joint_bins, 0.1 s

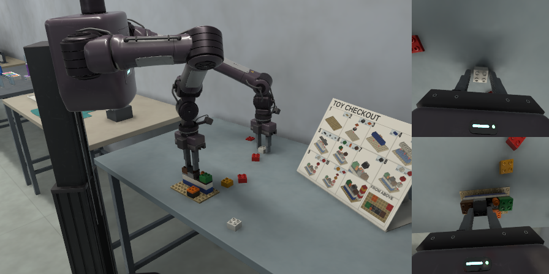R joints 92 3 -123 109 -58 -9 -28, 305 11 92, 0 0 -100, 67 -74 0, 30. L joints 72 21 -109 35 -62 10 -36, 601 281 20, 0 0 -100, 57 -82 0, 44. Torso joints 868. Base. Camera 376 -1151 658, -1 93 -37, 100 -1 -7

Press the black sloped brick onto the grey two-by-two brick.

125 127 126 125 130 126 126 0 128 128 128 128 128 128 128 103 128 128 128 128
